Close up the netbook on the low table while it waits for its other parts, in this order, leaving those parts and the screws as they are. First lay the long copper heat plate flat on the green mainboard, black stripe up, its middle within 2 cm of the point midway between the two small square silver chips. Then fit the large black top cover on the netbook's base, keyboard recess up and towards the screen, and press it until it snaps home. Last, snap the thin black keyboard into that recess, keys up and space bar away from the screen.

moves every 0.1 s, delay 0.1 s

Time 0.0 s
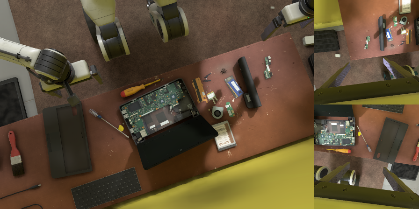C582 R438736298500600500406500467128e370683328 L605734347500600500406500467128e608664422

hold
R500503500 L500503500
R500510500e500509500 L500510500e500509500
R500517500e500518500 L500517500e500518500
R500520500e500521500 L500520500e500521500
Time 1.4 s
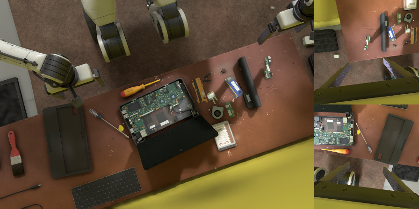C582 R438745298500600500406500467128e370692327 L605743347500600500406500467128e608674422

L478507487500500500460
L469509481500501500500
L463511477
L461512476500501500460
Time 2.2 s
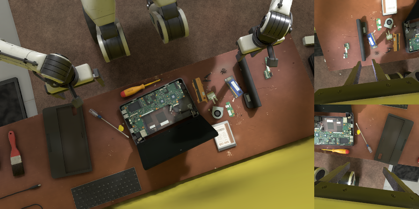C582 R438745298500600500406500467128e370692327 L576752330500600501405500469041e599693402

L460512476
L460512475500501500500
L460512475
L459513476499501500500
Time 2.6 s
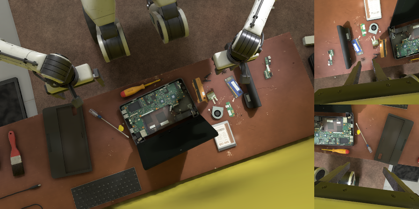C582 R438745298500600500406500467128e370692327 L558758319500600501404501470041e589702388

L461514477
L465517479499501501500
L474519484
L485520491
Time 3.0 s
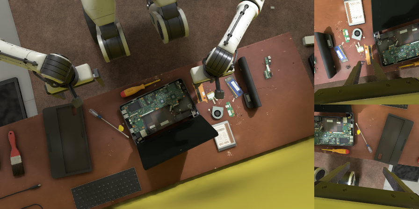C582 R438745298500600500406500467128e370692327 L542765309500600500404500472041e577706376

L494515496
L499507499
L500501500
hold
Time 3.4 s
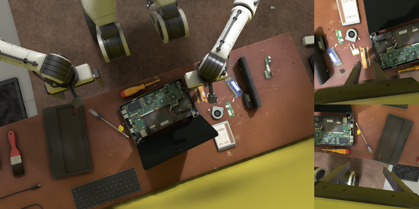C582 R438745298500600500406500467128e370692327 L540770308500600500404500472041e574708374

hold
L501507500
L502514499
L501514500
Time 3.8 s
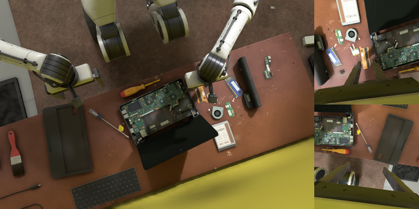C582 R438745298500600500406500467128e370692327 L540772308500600500404500472041e574708375

L500511500500499500500
L500510500
L500508500
L500504500
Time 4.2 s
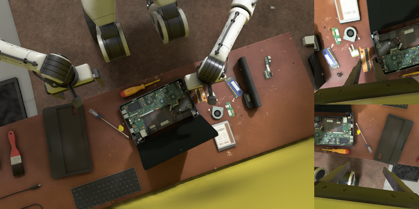C582 R438745298500600500406500467128e370692327 L540777307500600500404500471041e572710375

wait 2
L500503500500500500496
hold
L501503500500500500496
L501503501500500500496
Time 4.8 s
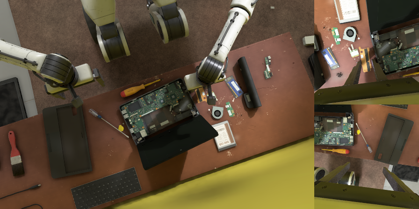C582 R438745298500600500406500467128e370692328 L540777307500600500404500471037e572710375

hold
L500503501500500500496
hold
L500503501500500500496
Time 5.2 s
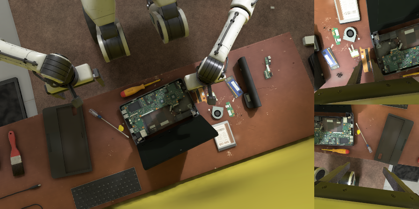C582 R438745298500600500406500467128e370692328 L540777307500600500404500471032e572710375

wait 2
L500497501
L500486501
L498477499500501500500
L494475498501502500500e503491491
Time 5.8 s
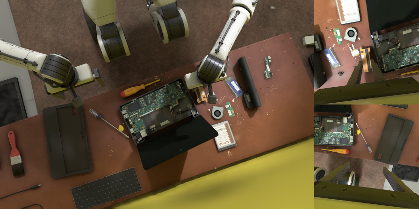C582 R438745298500600500406500467128e370692327 L540773307500600499404500471032e573709375

L492480497501506500500
L492488496500512500500
L491494497500517500500
L491497497500518500500
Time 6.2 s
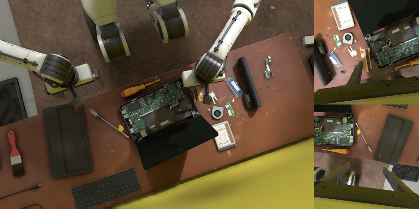C582 R438745298500600500406500467128e370692328 L537766306500600500401500484032e573706371

L491498496500518500500
L490499496500518500500
L488500496500517500500
L488500495500517500500
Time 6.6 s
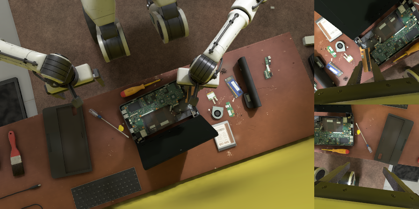C582 R438745298500600500406500467128e370692328 L532765304500600500401500512032e572704368

L488500495500518500500
L488499495500518500500
L488500496500518500500
L488500496500517501500
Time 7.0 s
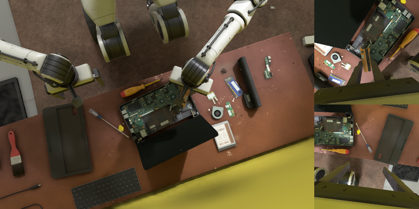C582 R438745298500600500406500467128e370692328 L527765302501600500408500539032e570702364

L488500495500517501500
L489500495499518500500
L488500496499518500500
L487500495500517500500
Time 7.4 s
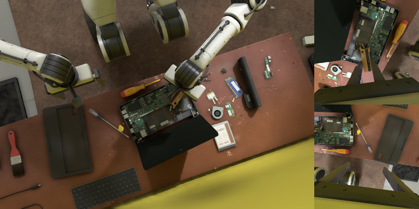C582 R438745298500600500406500467128e370692328 L522765300500600500422500562032e567701361

L487500495500517500500
L488501496500518500500
L490502496500518500500
L491504496500517500500
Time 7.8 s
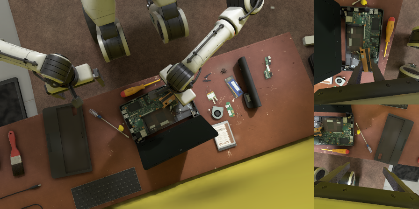C582 R438745298500600500406500467128e370692328 L516765298500600500442500581032e564699357

L492507497500514500500
L494511498500508500500
L495510498499503500500
hold
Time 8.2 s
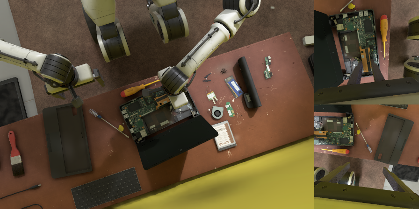C582 R438745298500600500406500467128e370692328 L513769297500600500457500590032e561698355

L500501500
hold
hold
L500505500501500500500
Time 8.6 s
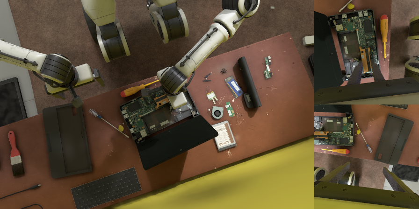C582 R438745298500600500406500467128e370692328 L513770297500600499457501590032e561699355

L501510500
L500511500
L500508500500501500510
L500504500500501500507
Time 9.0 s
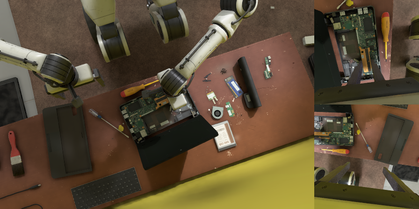C582 R438745298500600500406500467128e370692328 L513773297500600501457500590032e559700355

hold
L500501500
hold
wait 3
R494503492500501500460 L500490499
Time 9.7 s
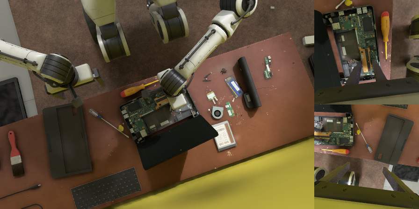C582 R438745298500600500406500467128e370692328 L513774297500600501458500591038e559700355

R488506484500501500460 L502480500
R481509476500502500460 L512473504
R477511469500502500500 L525472509
R474512465500503500460 L535476511e534490512
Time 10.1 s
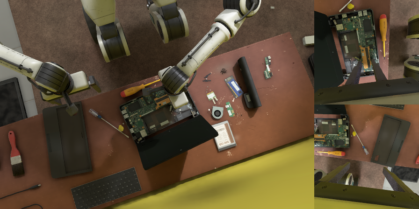C582 R433748292500600500405500469126e368690328 L515766298500600500458500591039e563698355

R473512463499503500463 L541482514e537490517
R472512463499503500500 L543484515
R472513463499504500500 L543484515
R472513463499504500500 L543485515
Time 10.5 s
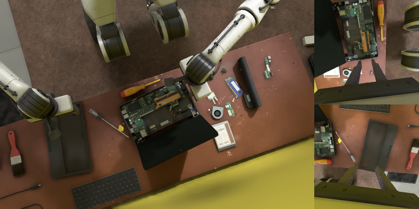C582 R421753276500600501404501473067e367688328 L532757304500600500458500591039e578694363

R473514464499503501500 L543485515
R476517467499503501500 L541485514
R479520471499503501500 L537486513
R486520481499502500500 L528490510
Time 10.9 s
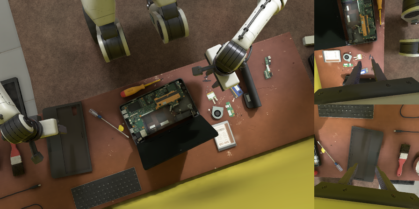C582 R409760260500600501402501478067e371689324 L551750310500600500458500591039e591689373

R494518491 L519494507500500500500
R498511497 L510497503
L503499501
hold
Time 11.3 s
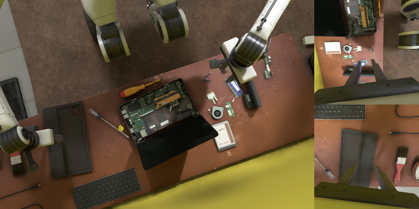C582 R405767255501600501402501480067e374691323 L560747313500600500458500591039e596686379

hold
R501508500
R501516499
R500518499
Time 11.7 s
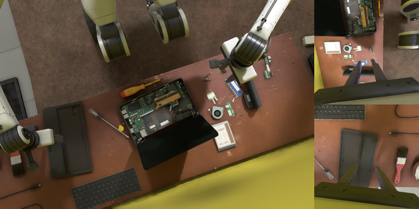C582 R405768255500600500402500480067e374692323 L560747313500600500458500591039e596686379

R499515499
R500512499
R501509500
R500504500
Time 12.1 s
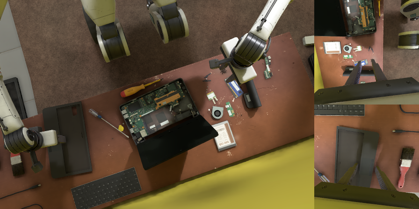C582 R405775254500600500402500480067e377694323 L560747313500600500458500591039e596686379

hold
hold
R500502500500500501492
hold
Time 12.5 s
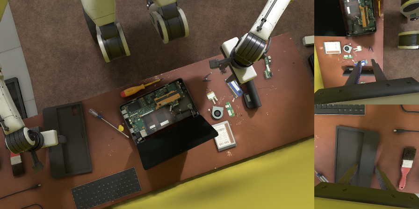C582 R405776255501600500402501480067e377694323 L560747313500600500458500591039e596686379

hold
R499502500500500500492
hold
R500502500500500501492
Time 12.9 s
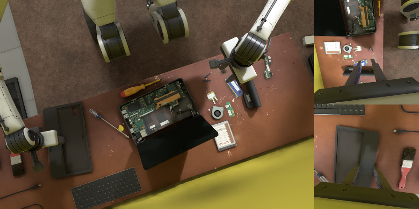C582 R405776254501600500402501480053e377694323 L560747313500600500458500591039e596686379

hold
R499502500500500501492
R499495501
R499485501
R504474503500502500500
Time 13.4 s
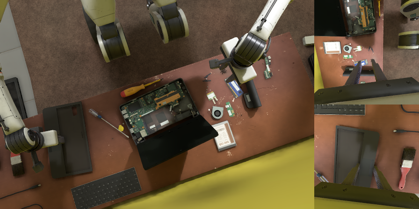C582 R405775255500600500402500480053e377694323 L560747313500600500458500591039e596687379

R512469509500505499500
R520476518500509500500
R529488526500514500500
R535497531501518500500
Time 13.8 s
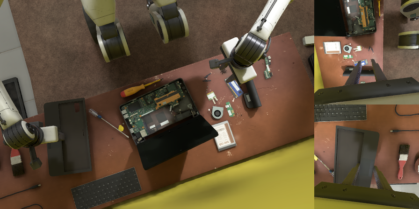C582 R410764259500600499401500488053e373692324 L560747313500600500458500591039e596686379

R537499533501518499500
R538500532501518499500e506511505
R539500531501518499500
R540500529501518499500
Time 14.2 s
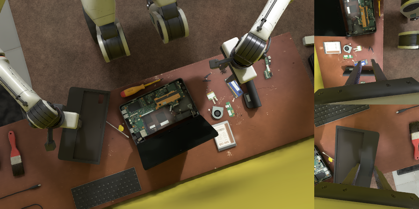C582 R426763273499600499401500515053e374696327 L560747313500600500458500591039e596686379

R540500527500518499500
R542500524500518500500
R543500521501518500500
R545500518501518499500
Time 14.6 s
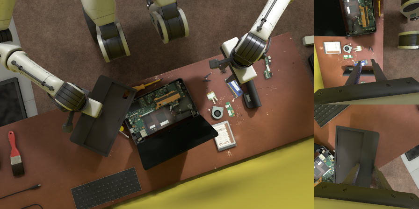C582 R444763285499600500409500542053e383705328 L560747313500600500458500591039e596686379

R546499515500518499500
R547500513500517499500
R549500510500517499500
R549500509499518500500
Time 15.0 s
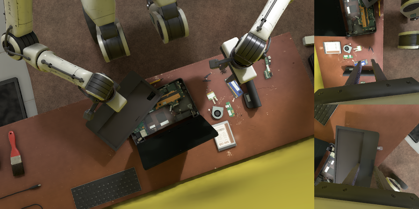C582 R464763292500600500424500565053e400713327 L560747313500600500458500591039e596686379

R550499508499518500500e546506499
R549501507500518499500e544503500
R546505506500517499500e541502504
R536510505499513499500e531502506
